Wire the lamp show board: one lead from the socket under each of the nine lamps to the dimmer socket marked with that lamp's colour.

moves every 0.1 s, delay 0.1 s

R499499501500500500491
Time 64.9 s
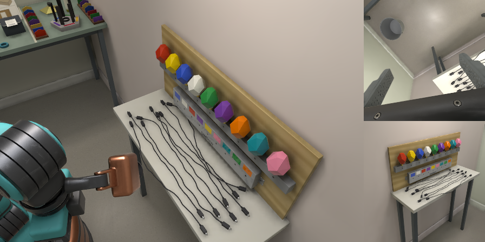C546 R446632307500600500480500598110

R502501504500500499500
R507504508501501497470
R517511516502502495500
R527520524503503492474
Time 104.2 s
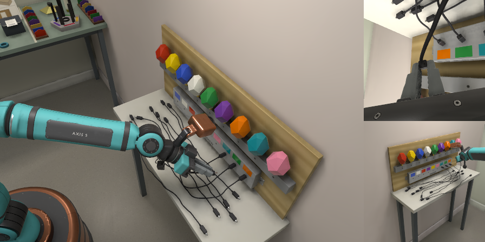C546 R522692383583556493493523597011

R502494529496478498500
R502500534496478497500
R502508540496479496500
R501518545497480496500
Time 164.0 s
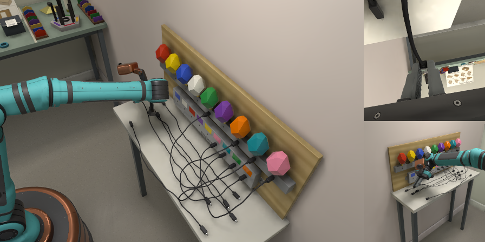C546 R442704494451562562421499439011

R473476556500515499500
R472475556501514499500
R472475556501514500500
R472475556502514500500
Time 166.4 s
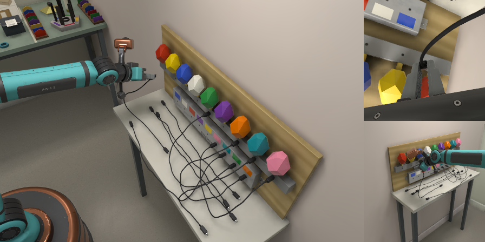C546 R466678486565553554424543548011

R546494443494518490500
R548498445494517491500
R548504447493516492500
R547515452494515493500
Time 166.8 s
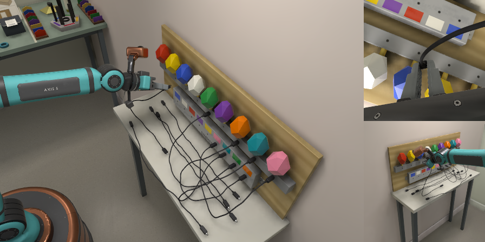C546 R482676467580548536441555559011

R544526457494513494500
R538539465495511495500
R533548472496508496500
R525556480497506498500
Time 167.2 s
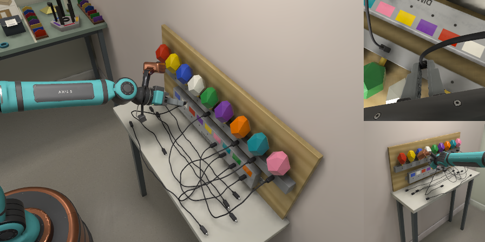C546 R497686454587544521453562563011

R520560486498504499500
R515556493
R513548498499501499500
R511533501
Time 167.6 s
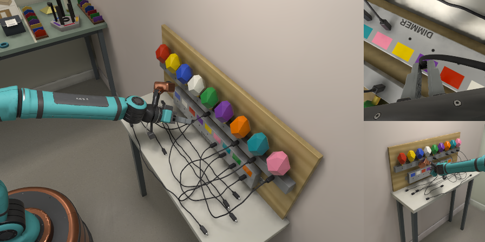C546 R505706450589543516457564564011

R509519503
R505507502
hold
hold
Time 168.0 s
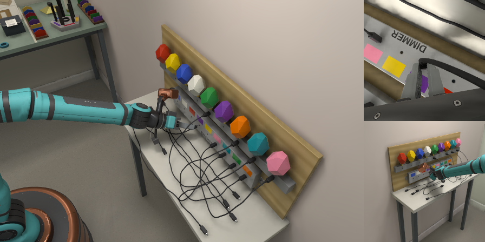C546 R508713450589543516458565564011

hold
hold
hold
hold
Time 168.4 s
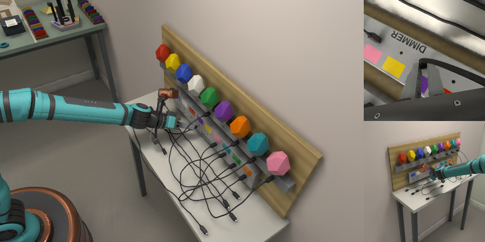C546 R508714450589543516458565564011

hold
hold
hold
hold
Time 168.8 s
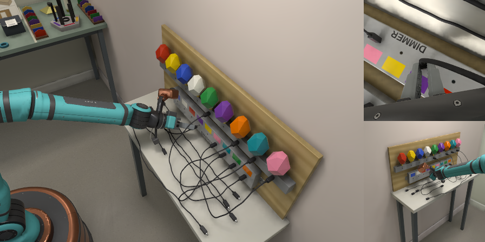C546 R508714450589543516458565564011

hold
hold
hold
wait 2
R500498499500501501500
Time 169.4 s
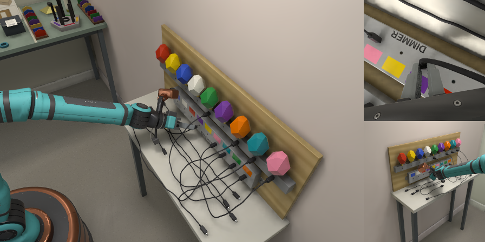C546 R508714450589543516458565564011

R501498500499502502500
R503498501
R504499503
R506499504
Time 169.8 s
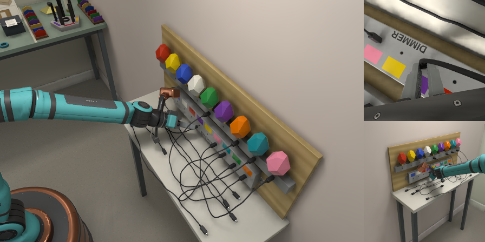C546 R508713451588544514458564564011

R507498505
R510498506501499499500
R512499506
R511500506
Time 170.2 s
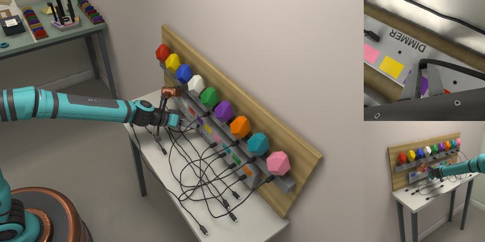C546 R510714452588545514457564564011

R509499504
hold
hold
R504499501
R500498500
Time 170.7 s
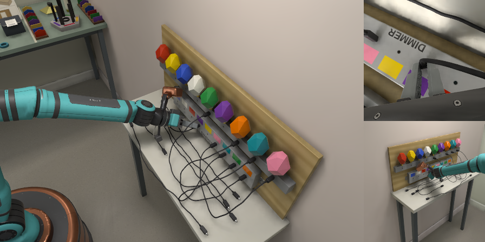C546 R511714452588545514457564564011

R500498499500500499500
R500498500500500499511
R500498500
hold
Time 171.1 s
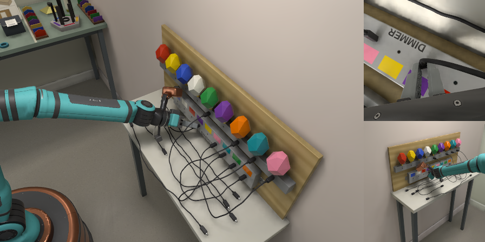C546 R511714452589544514458564564017

hold
R498497499
R494496498
R489493497
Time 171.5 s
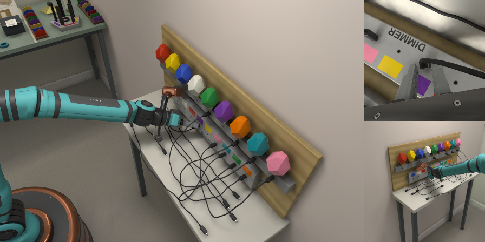C546 R511713453589544514458564564022

R481483496
R477472495
R476458495
R478448496501502501500
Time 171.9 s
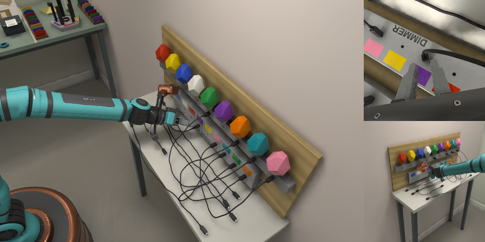C546 R506709452589544514458565564022

R478444500502504502500
R474446504503507502500
R470460507504511503500
R467474508506516503500
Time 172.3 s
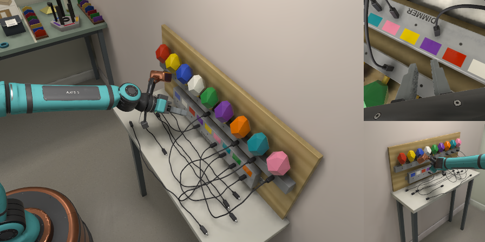C546 R498691451589545511460563567022

R469490505507519504500
R473501501508521503500
R479506495509522503500
R483507491509522502500
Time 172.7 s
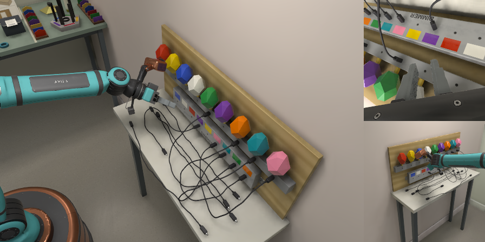C546 R487685453587549496472556578022

R487505487509522502500
R489504484509522501500
R491503482509522501500
R492503481509521500500
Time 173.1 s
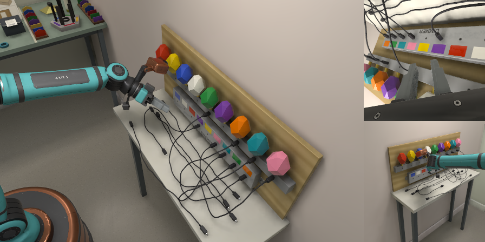C546 R483688449583552479494546589022

R493502481509521500500
R494502481509522499500
R495501481509522499500
R495502482509522498500
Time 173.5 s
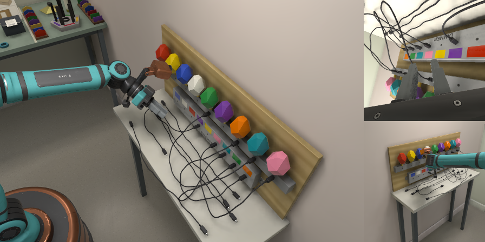C546 R480689443575556465517535592022

R495503483509522497500
R495504485508522497500
R496505487508522496500
R496509489508522496500
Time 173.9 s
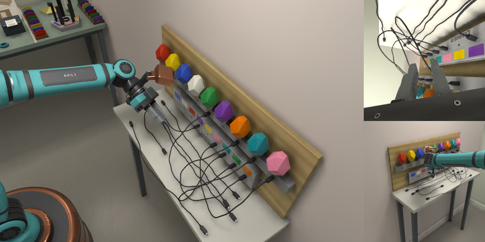C546 R479691437566558452542524588022

R496514491508522495500
R495520493507522495500
R496530495507521494500
R497541497506520494500
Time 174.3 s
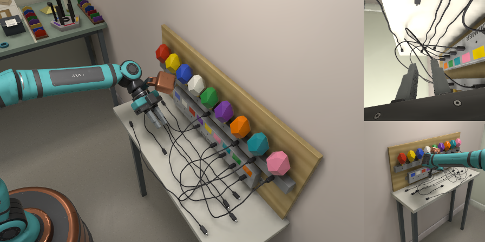C546 R478695434555560442565513575022

R498549498505519494500
R498552498504516495500
R499544499503512496500
R499531499502508498500
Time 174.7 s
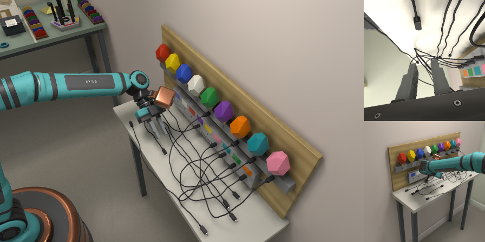C546 R477712434545561435581503559022

R499517499
hold
hold
hold
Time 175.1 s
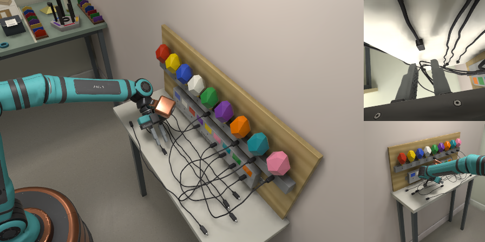C546 R477720434542561433585501553022

R500504497
R501511496
R502519494501499499500
R502523493
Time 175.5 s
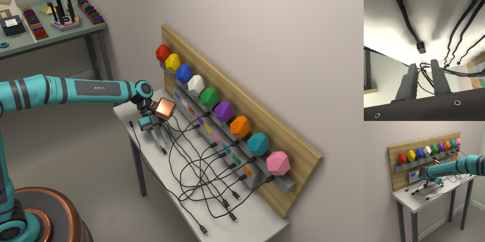C546 R477723433542561433585501553022

R501520494500499500500
R500514497
R500507499
hold
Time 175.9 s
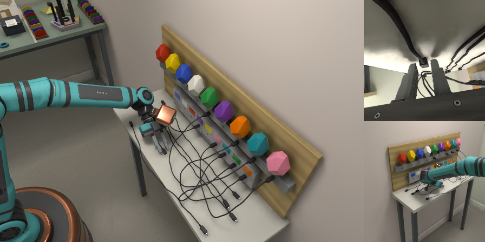C546 R478730432542561433584500554022

hold
R499498499500500500478
hold
hold
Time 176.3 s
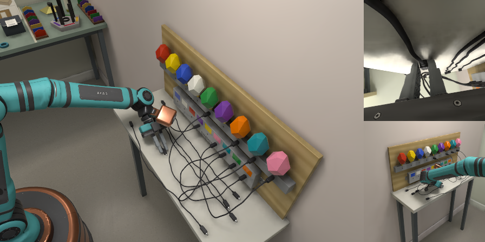C546 R478730432542561433584501554012

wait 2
R499494500
R499486500
R498471501501498500500
R498456501501495500500
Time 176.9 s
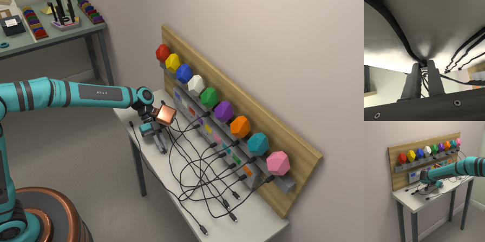C546 R478728432542561433584501554011

R498443501501491499500
R499437499500487499500
R501438499500482499500
R502443498500479500500
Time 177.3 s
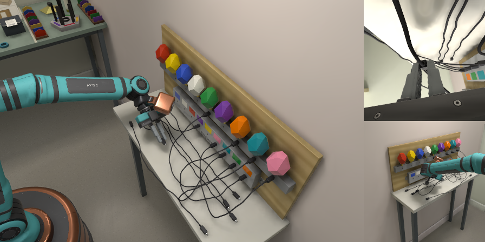C546 R478714432547562437580500560011

R504452497500477500500
R506460497500476499500
R510467496500475499500
R513473495500475499500
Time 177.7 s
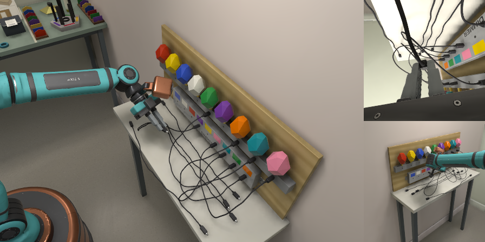C546 R479694432563562452560501580011

R518477493501475500500
R523480492501476500500
R531482490501476500500
R537484488500475499500
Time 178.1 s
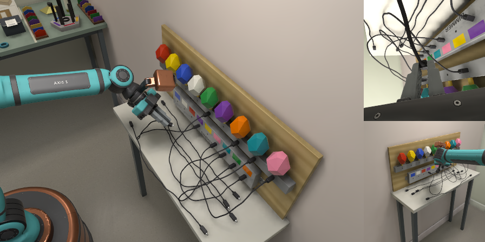C546 R485686430574562473534501594011

R543486486500475499500
R546488486501475499500
R545491487501476500500
R541492488501477499500
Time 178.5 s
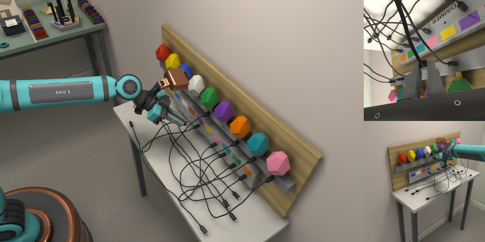C546 R499681427578562496505501600011

R535493489500477499500
R530495490500477499500
R528498491500476500500
R526502491500476500500
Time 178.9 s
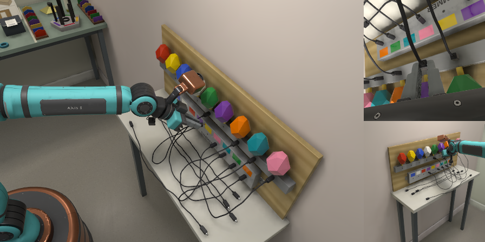C546 R513679423576562518477500597011

R526505492501477499500
R526507494501480499500
R522506497501485499500
R517505500500491500500
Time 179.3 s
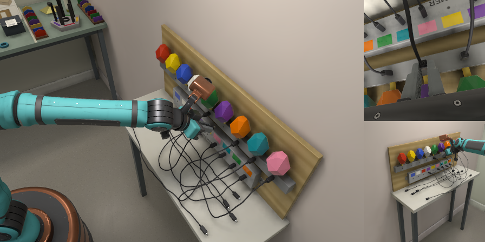C546 R522681420569562538452500588011

R509502501
R503499501500498500500
hold
R499499500
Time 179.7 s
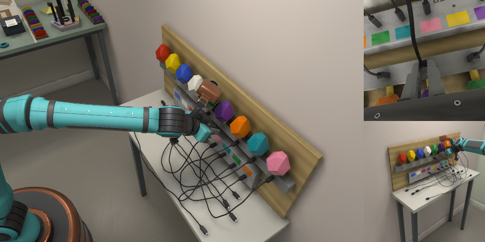C546 R527683420566562543445500584011

hold
hold
hold
hold
R498499501
